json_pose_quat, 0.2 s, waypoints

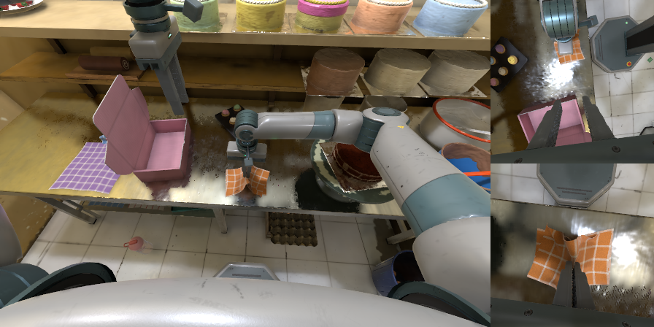R 516 18 55, 0 0 -100, 5 100 0, 3. L 515 190 383, 0 0 -100, -100 0 0, 40. Base. Head 3 54. Camera 129 5 672, 58 3 -81, 5 -100 0
{"right": {"position": [0.516, 0.018, 0.055], "rotation": [0.000, 0.025, 1.000, -0.001], "gripper": 0.003}, "left": {"position": [0.515, 0.190, 0.383], "rotation": [0.002, 0.709, -0.705, 0.001], "gripper": 0.040}, "base": [0.000, 0.000, 0.000], "head": [0.050, 0.948]}

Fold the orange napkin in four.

{"right": {"position": [0.518, 0.016, 0.085], "gripper": 0.000}}
